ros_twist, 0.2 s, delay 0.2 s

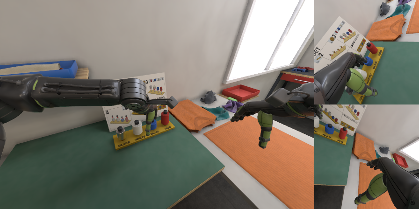R 379 -300 231, -1 0 -100, 100 9 -1, 96, tips 15 -12 123, 21 104 125, 4 106 126, -13 106 121, -28 104 102. L 467 26 176, 1 0 -100, -98 20 -1, 86, tips 15 4 125, 21 -97 126, 4 -98 126, -13 -98 122, -28 -97 106. Base. Head 0 32. Camera 111 -1 494, 85 0 -52, 0 -100 0

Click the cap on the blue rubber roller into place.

right_twist: {linear: {x: 0.000, y: 0.000, z: 0.000}, angular: {x: 0.00, y: 0.00, z: 0.00}}
right_gripper: {position: 0.096}
right_thumb: {thumb_x: 0.000, thumb_y: 0.000, thumb_z: 0.000}
right_index: {index_x: 0.000, index_y: 0.000, index_z: 0.000}
right_middle: {middle_x: 0.000, middle_y: 0.000, middle_z: 0.000}
right_ring: {ring_x: 0.000, ring_y: 0.000, ring_z: 0.000}
right_little: {little_x: 0.000, little_y: 0.000, little_z: 0.000}
left_twist: {linear: {x: -0.130, y: 0.051, z: 0.007}, angular: {x: 0.00, y: -0.02, z: 0.12}}
left_gripper: {position: 0.096}
left_thumb: {thumb_x: 0.005, thumb_y: 0.014, thumb_z: -0.005}
left_index: {index_x: 0.000, index_y: -0.018, index_z: -0.005}
left_middle: {middle_x: -0.001, middle_y: -0.017, middle_z: 0.000}
left_ring: {ring_x: 0.000, ring_y: -0.017, ring_z: 0.000}
left_little: {little_x: 0.000, little_y: -0.011, little_z: -0.007}
cmd_vel: {linear: {x: 0.000, y: 0.000}, angular: {z: 0.00}}
head: {pan: 0.00, tilt: 0.00}
